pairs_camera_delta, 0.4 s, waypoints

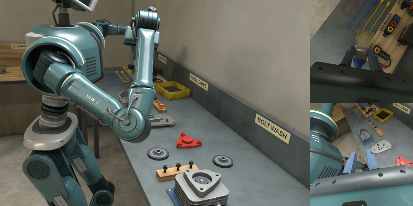R -59 -192 998, -17 19 97, 98 14 15, 28. L -119 -298 1815, -39 62 68, 75 -22 63, 38. Base. Camera 606, 5 -93 -37

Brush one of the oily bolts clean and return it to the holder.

R: position x=+0 y=+0 z=+0 rotation rx=-0.1 ry=+0.0 rz=+0.0 | L: position x=+0 y=+0 z=+0 grip=-10 | base forward=-7 left=+60 turn_left=+4.5
